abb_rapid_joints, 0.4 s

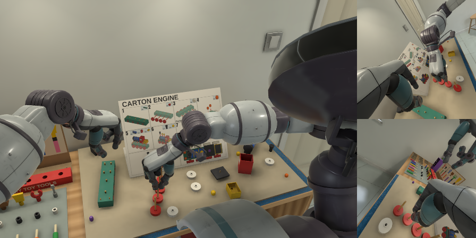R joints 103 28 -87 111 74 -50 3, 589 163 92, 1 7 -100, 17 98 7, 0, tips 21 43 153, 25 62 154, 9 56 79. L joints 98 77 -60 118 101 -59 -21, 635 298 254, 9 -5 -99, -53 84 -9, 12, tips 21 -35 153, 24 -80 155, 9 -55 93. Torso joints 419. Base. Camera -66 327 822, 78 -28 -56, -33 -94 2
T_ROB_R: MoveAbsJ [103.1,27.9,-86.6,111.3,74.1,-50.2,3.0], vmax, fine, tool0;
T_ROB_R: g_MoveTo 0.0;
T_ROB_R: Set_thumb [21.3,42.7,153.5];
T_ROB_R: Set_index [25.3,62.5,154.3];
T_ROB_R: Set_middle [9.0,55.9,78.5];
T_ROB_L: MoveAbsJ [97.8,76.6,-60.4,117.7,101.2,-59.3,-20.6], vmax, fine, tool0;
T_ROB_L: g_MoveTo 11.7;
T_ROB_L: Set_thumb [20.9,-35.3,152.9];
T_ROB_L: Set_index [23.5,-80.1,155.0];
T_ROB_L: Set_middle [8.8,-54.8,92.8];
Set_torso [419.0];
Set_base [0.0,0.0,0.0];

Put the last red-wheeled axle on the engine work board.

T_ROB_R: MoveAbsJ [102.8,27.7,-86.9,111.0,73.4,-50.2,3.2], vmax, fine, tool0;
T_ROB_R: Set_thumb [23.1,52.9,151.3];
T_ROB_R: Set_index [25.3,58.8,152.9];
T_ROB_R: Set_middle [9.0,55.8,79.0];
T_ROB_L: MoveAbsJ [97.8,76.6,-60.4,117.6,101.3,-59.2,-20.7], vmax, fine, tool0;
T_ROB_L: Set_thumb [21.6,-34.7,152.9];
T_ROB_L: Set_index [23.6,-80.3,154.1];
T_ROB_L: Set_middle [8.8,-54.8,93.0];
Set_base [0.0,0.1,0.0];
